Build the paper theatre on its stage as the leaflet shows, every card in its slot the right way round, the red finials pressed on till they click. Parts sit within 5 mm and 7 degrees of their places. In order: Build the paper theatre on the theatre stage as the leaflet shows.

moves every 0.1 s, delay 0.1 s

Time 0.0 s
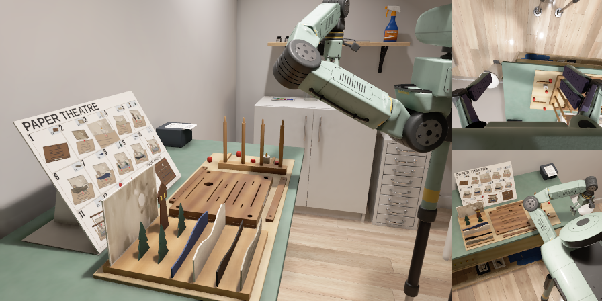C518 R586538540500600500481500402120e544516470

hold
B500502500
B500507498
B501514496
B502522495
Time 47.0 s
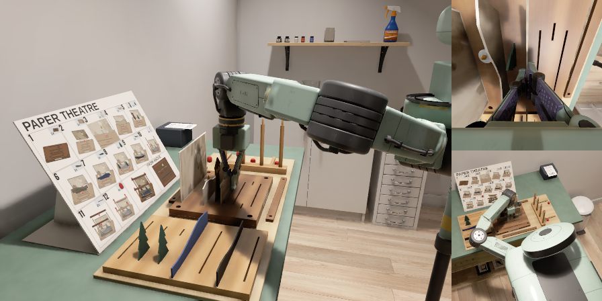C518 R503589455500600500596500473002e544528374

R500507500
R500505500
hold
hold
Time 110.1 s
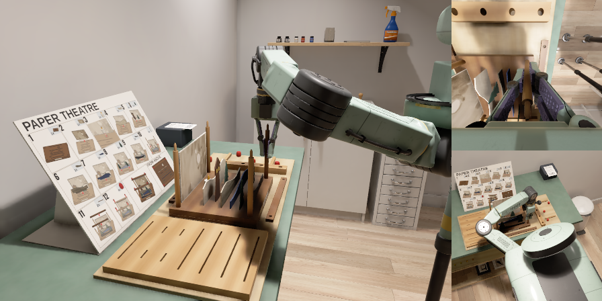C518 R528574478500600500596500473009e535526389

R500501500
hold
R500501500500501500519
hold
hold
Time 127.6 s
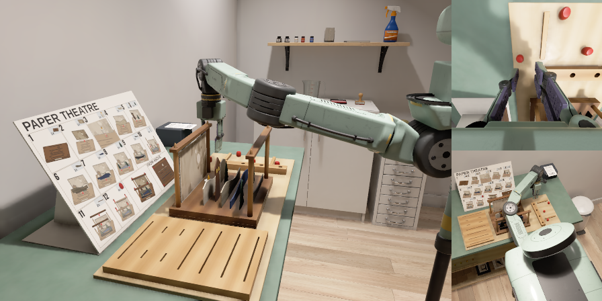C518 R487586525501600499596499473031e525535445

R495511508
R498506503
hold
hold
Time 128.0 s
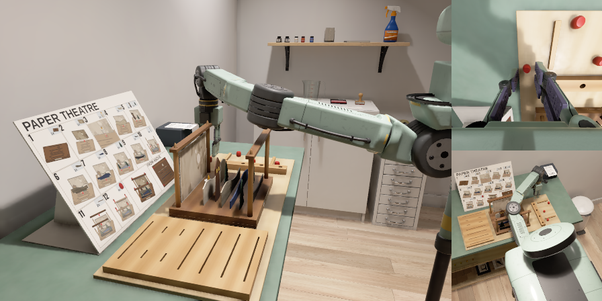C518 R485589528500600500596500473031e525537447

hold
hold
R500507500
R500513500500500499500
R500515499
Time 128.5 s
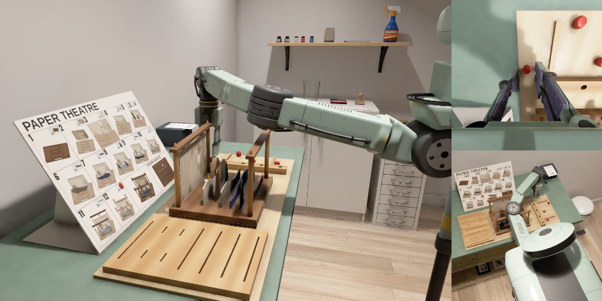C518 R485592527500600500596500473031e525539447

R500511500
R500507500
hold
hold
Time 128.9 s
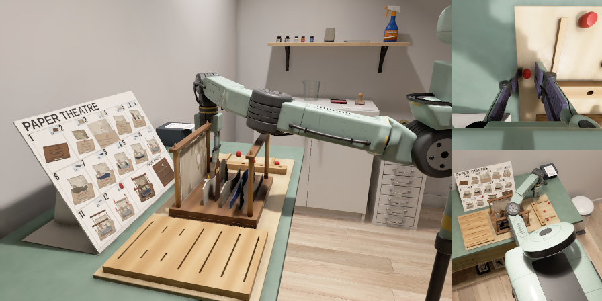C518 R485595527500600500596500473030e524540446

hold
R500499500500500500479
hold
hold
hold
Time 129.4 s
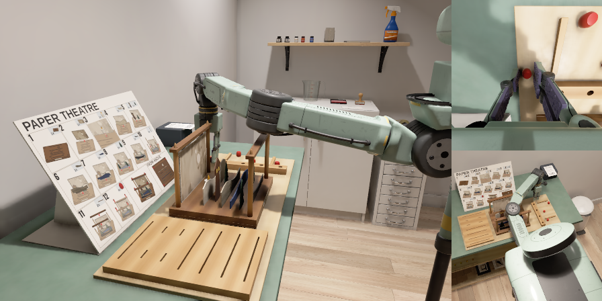C518 R485595527500600500596500473019e524540446

hold
hold
R500499500
R500489499
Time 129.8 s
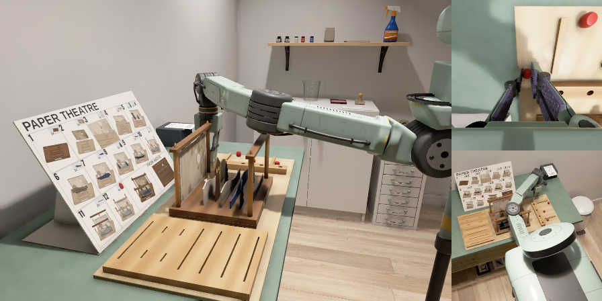C518 R485595527500600500596500473016e524540446

R500476497
R500463488
R500455478
R500453471
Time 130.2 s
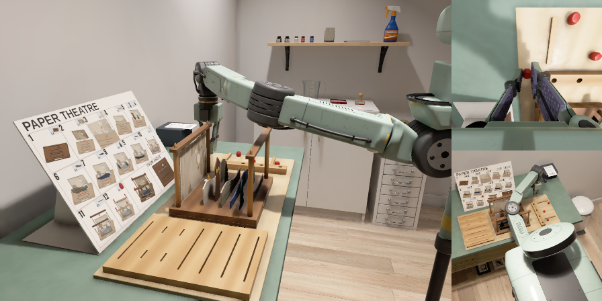C518 R485582523500600500596500473016e525533442

R500451467
R501453467
R500453466
R500453465
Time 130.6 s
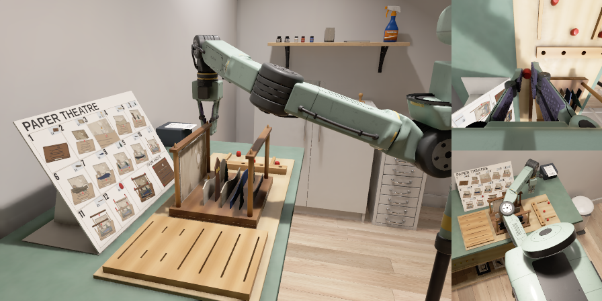C518 R486562509500600500596500473016e527523432

R500455464
R500466463
R501479463
R500494471
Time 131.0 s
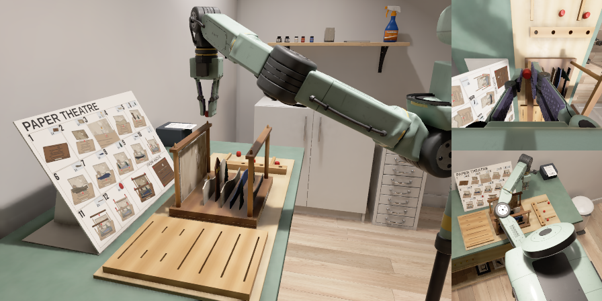C518 R486548494500600500596500473016e530517421

R500503481
R500506492
hold
hold
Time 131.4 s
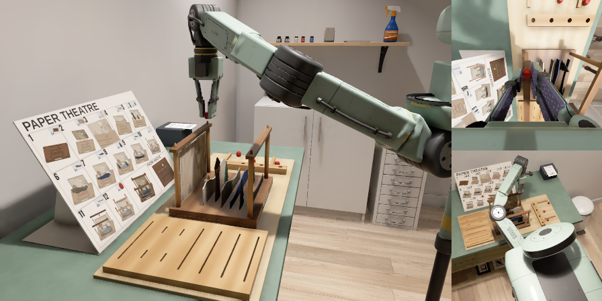C518 R486549489500600500596500473016e531517416

hold
R500504501
R500508501500500501500
R500510500
R500509500
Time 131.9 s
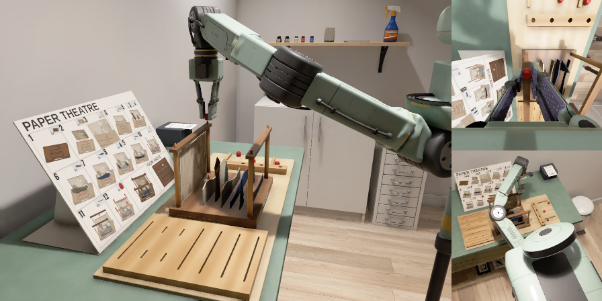C518 R486551489500600500596500473016e530518415

R500508500
R500507500
R499505500
R499505500
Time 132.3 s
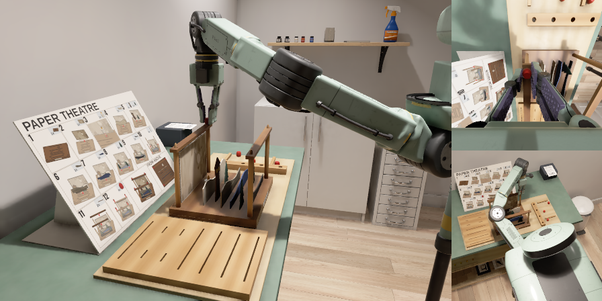C518 R487553490499600500596501473016e530519415

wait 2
R499503499
R499500499
R499498500
R500496500
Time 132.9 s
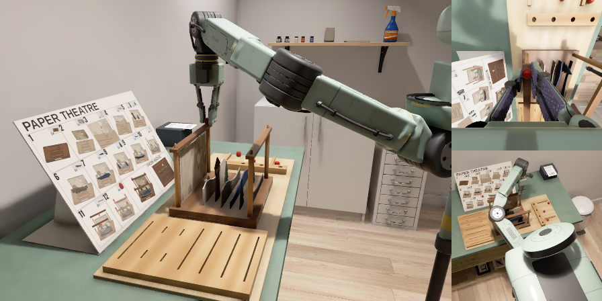C518 R486553489500600500596500473016e530519415

hold
R500498500
hold
hold
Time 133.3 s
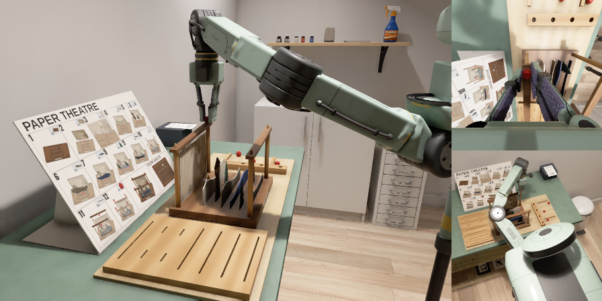C518 R486552489500600500596500473016e530518415

hold
R500501500
R500503500
R500503500
R500502500
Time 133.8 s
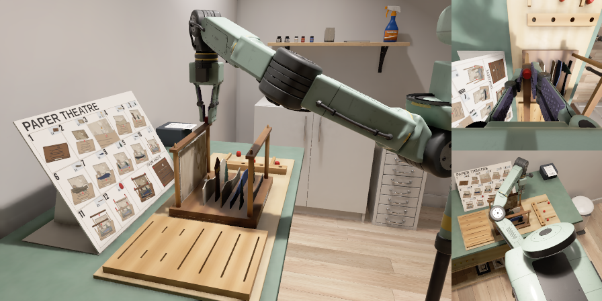C518 R486552489500600500596500473016e530519415

R500501500
hold
hold
R500500500500500500514
hold
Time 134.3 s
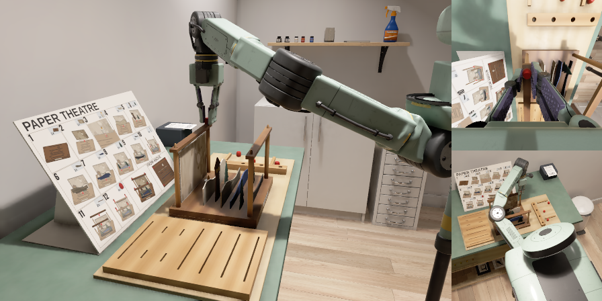C518 R486553490500600500596500473016e530519415

hold
hold
R500499500
R500491500
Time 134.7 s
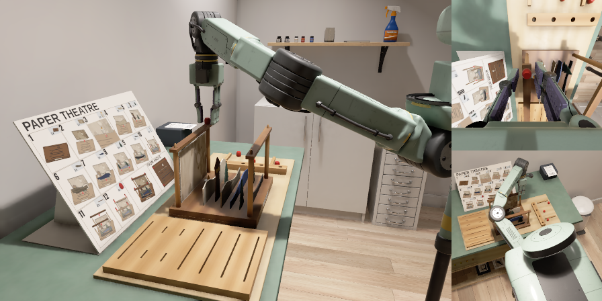C518 R486553490500600500596500473030e530519415

R500483500
R502477502
R505479505
R513492511
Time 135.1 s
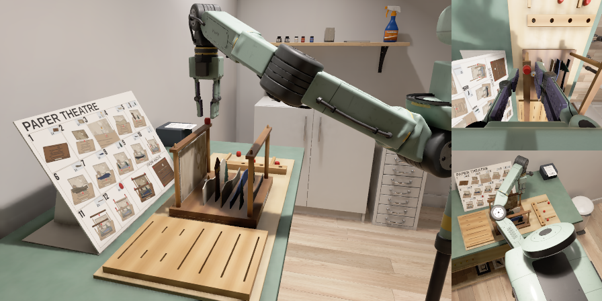C518 R487546490500600500596500473030e531515418

R519509516
R525525522
R529535525
R531539526
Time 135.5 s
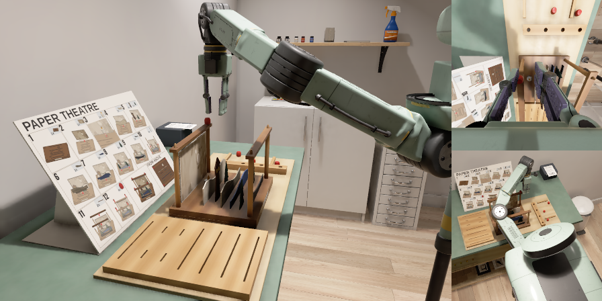C518 R495551497499600500596501473030e530517419

R530539525
R530540526
R529540525
R530539526
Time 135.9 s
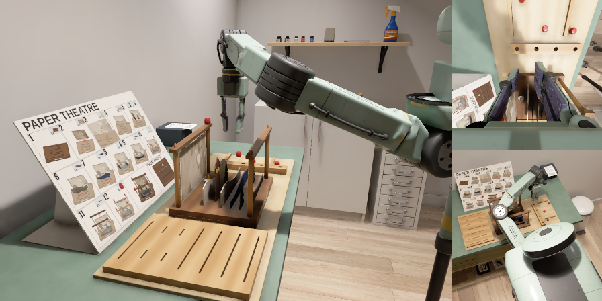C518 R507567508499600500596501473030e527523423

R530539525
R527536523
R523532519
R515525513
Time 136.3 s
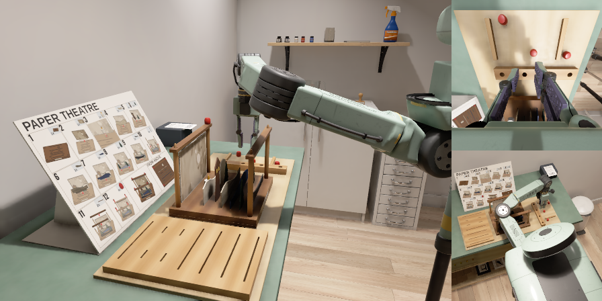C518 R519583519499600499596500473030e525528430

R509518508
R503509502
R501503501
hold
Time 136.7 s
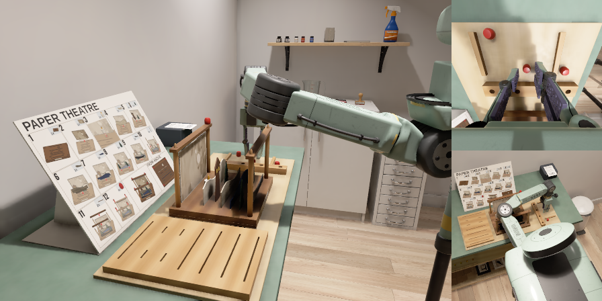C518 R522590521500600500596500473030e525531431

hold
hold
R500507500
R499514500500500499500
R499515499
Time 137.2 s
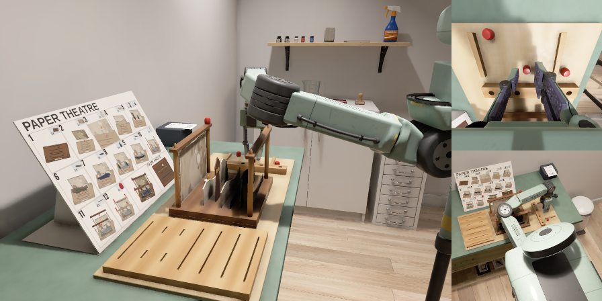C518 R522592522500600500596500473030e524532431

R500511499
R501506500
hold
hold
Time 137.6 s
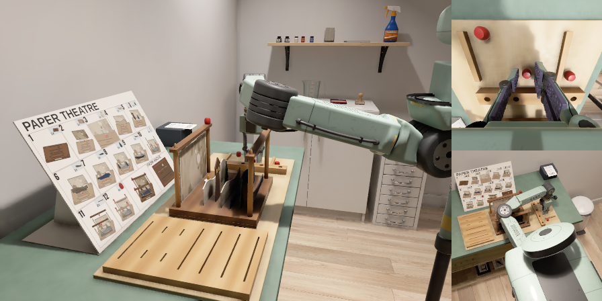C518 R522595522501600500596499473030e524534431

hold
R500500500500500500480
hold
hold
hold
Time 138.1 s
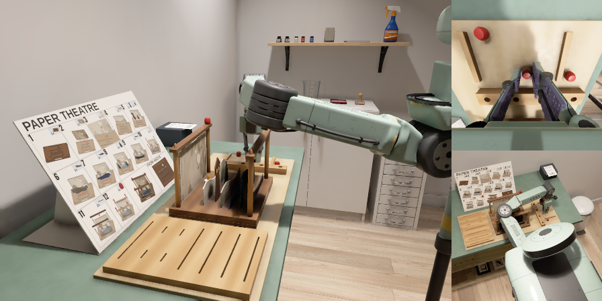C518 R522595522501600500596499473016e524534431

hold
hold
R499494499
R499484499500500500490
R496475493
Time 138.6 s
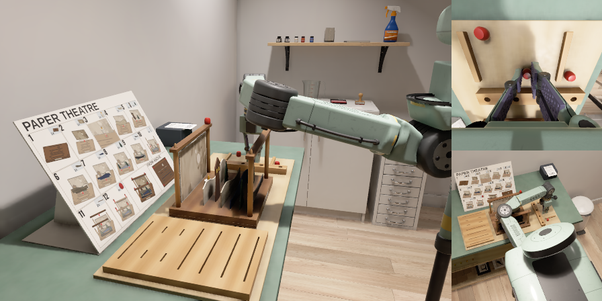C518 R522594521501600500596499473016e524532431

R490471483
R482470472
R477471464
R475472460
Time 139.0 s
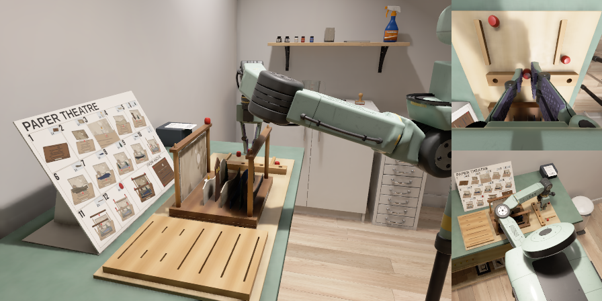C518 R517582513500600500596500473015e526527421

R476473459
R475473458
R474472458
R475473460
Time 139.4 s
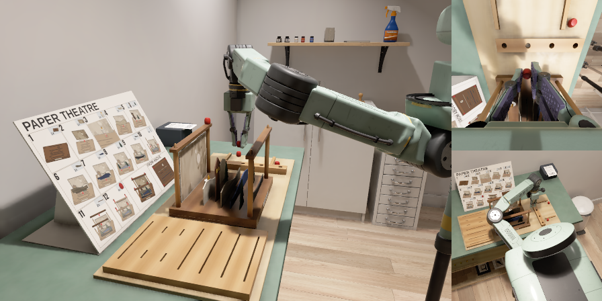C518 R507570496500600501596500473015e529523407

R475474460
R475473459
R475473459
R475474459
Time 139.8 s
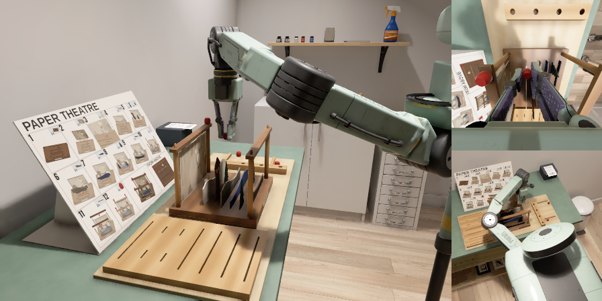C518 R497559479501600501596500473015e534521398

R474476458
R473480457
R473486456
R472491455
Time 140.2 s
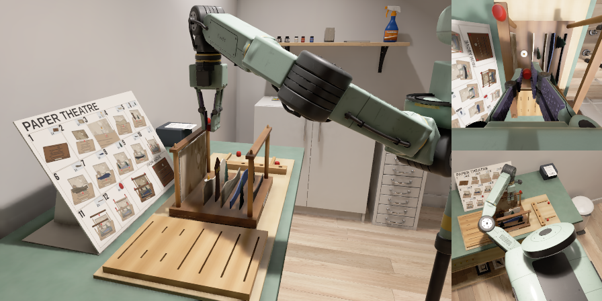C518 R486550461501600500596499473015e537519391

R471493454
R472494455
R476496460
R481500469
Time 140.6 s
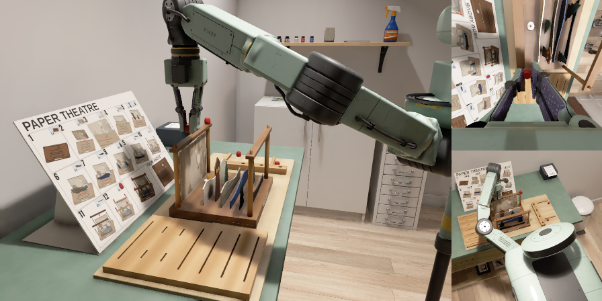C518 R475547441501600500596499473015e539520387

R487506480
R493508490
hold
hold
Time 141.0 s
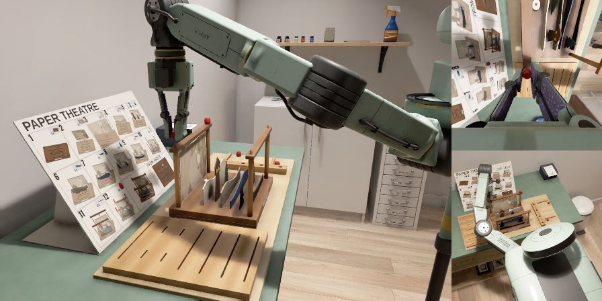C518 R471549434501600500596499473015e539521386

hold
hold
R500504500
R500507501
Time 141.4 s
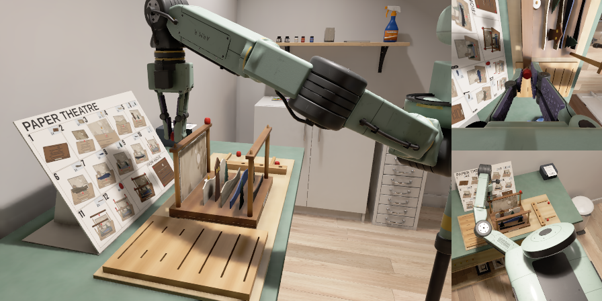C518 R471549434500600500596500473015e539521386

R500509501
R500509500
R500508499
R500507499
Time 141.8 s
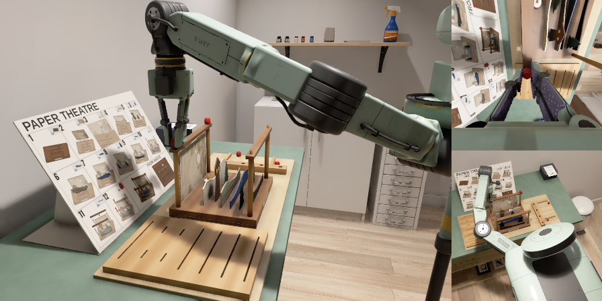C518 R471553434500600500596500473015e539523384

R500505500
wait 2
R500502500
R500500500
R500498500
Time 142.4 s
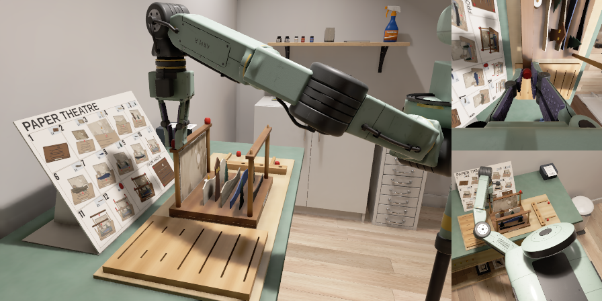C518 R471553434500600500596500473015e539523384

R500496500
hold
hold
hold
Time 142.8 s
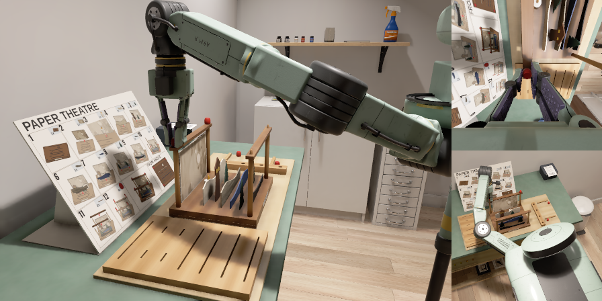C518 R471552434500600500596500473015e539522384

R500501500
R500502500
R500503500
R500503500
hold
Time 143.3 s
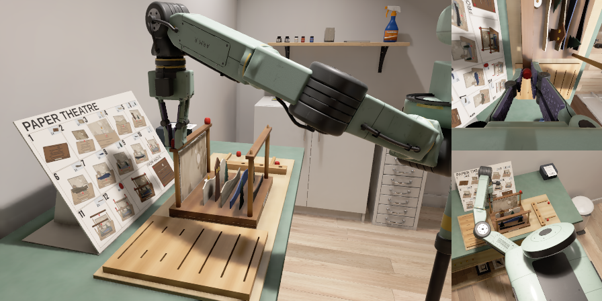C518 R471553434500600500596500473015e539523384

hold
R500500500500500500514
hold
hold
hold
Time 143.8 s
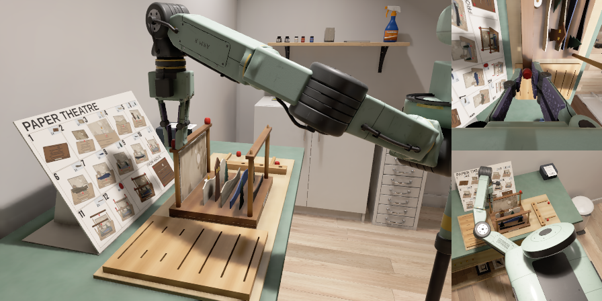C518 R471553434500600500596500473025e539523384

hold
hold
R500499500
R500491500
R500482501
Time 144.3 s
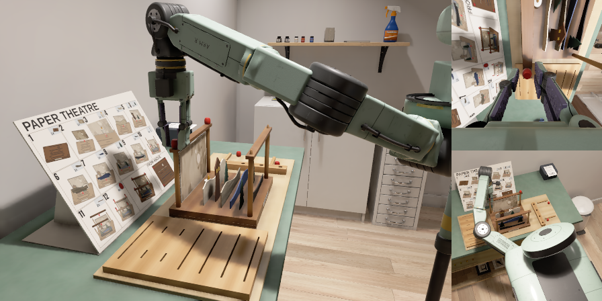C518 R471552434500600500596500473030e539522385

R502475504
R504474509500501500500
R509483522500504500500
R514493535500507500500
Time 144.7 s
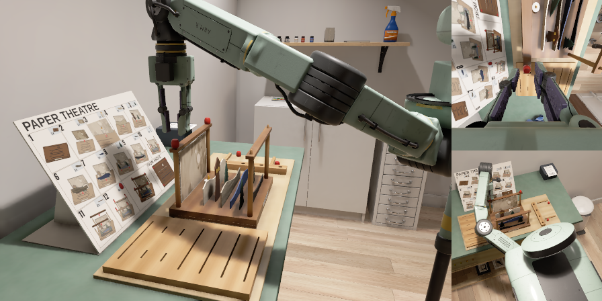C518 R472543437500600500596500472030e539518389

R518501546500509500500
R520503551500510500500
R521504553500510500500
R521504554500510500500
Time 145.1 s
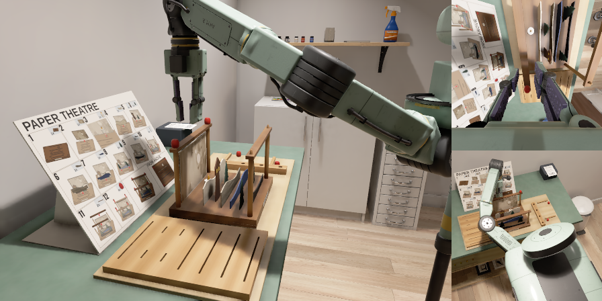C518 R479543456500600500592500460030e536517397

R521503553500510500500
R521503554501510500500
R521504553501510500500
R521506553501510500500
